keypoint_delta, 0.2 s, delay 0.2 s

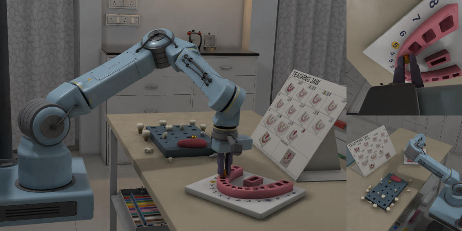R 146 436 1255, 0 100 0, 90 0 43, 11. Base. Camera 494, 1 23 97, 100 -3 0

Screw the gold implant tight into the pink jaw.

R498499499485500497514500505 B500500500
